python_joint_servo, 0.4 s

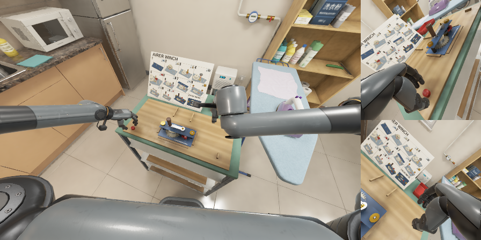R joints 80 73 -88 143 44 -84 106, 478 -119 203, 2 -3 -100, 98 -20 2, 38, tips 17 19 124, 26 74 125, 6 74 125, -13 40 66. L joints 63 95 -94 118 101 -18 -23, 495 320 54, 0 0 -100, -70 72 -1, 36, tips 17 -21 124, 26 -73 125, 6 -73 124, -13 -40 67. Torso joints 727. Camera 125 7 615, 61 5 -79, 8 -100 0
right.servo_j([1.388, 1.275, -1.540, 2.503, 0.768, -1.462, 1.856])
right.gripper.move(0.038)
right.move_thumb(0.017, 0.019, 0.124)
right.move_index(0.026, 0.074, 0.125)
right.move_middle(0.006, 0.074, 0.125)
right.move_ring(-0.013, 0.040, 0.066)
left.servo_j([1.102, 1.661, -1.649, 2.056, 1.764, -0.321, -0.401])
left.gripper.move(0.036)
left.move_thumb(0.017, -0.021, 0.124)
left.move_index(0.026, -0.073, 0.125)
left.move_middle(0.006, -0.073, 0.124)
left.move_ring(-0.013, -0.040, 0.067)
torso.move(0.727)

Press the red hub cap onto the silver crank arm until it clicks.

right.servo_j([0.911, 1.237, -1.075, 2.513, 0.669, -1.608, 1.641])
right.move_index(0.026, 0.075, 0.125)
right.move_middle(0.006, 0.074, 0.124)
right.move_ring(-0.013, 0.040, 0.067)
left.servo_j([1.136, 1.661, -1.685, 2.057, 1.774, -0.314, -0.407])
left.gripper.move(0.035)
left.move_thumb(0.016, -0.021, 0.124)
left.move_index(0.026, -0.072, 0.124)
left.move_middle(0.006, -0.073, 0.125)
